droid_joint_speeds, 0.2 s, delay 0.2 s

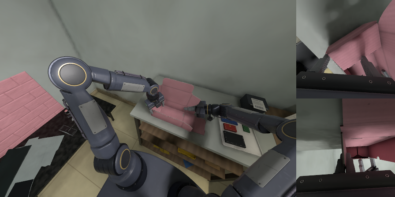R joints 10 50 10 86 45 58 55, 535 -26 50, -1 91 -42, -100 -2 -2, 2. L joints 17 18 31 115 -32 45 88, 429 151 74, 19 -17 -97, 80 -55 25, 81. Torso joints 387. Base. Camera 43 34 619, 60 29 -75, 43 -90 0

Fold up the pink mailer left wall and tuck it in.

[0.00, 0.00, 0.00, 0.00, 0.00, 0.00, 0.00, 1.00, 0.02, 0.05, 0.01, 0.01, -0.06, 0.08, -0.24, 0.27, 0.000, 0.000, 0.000, 0.00]
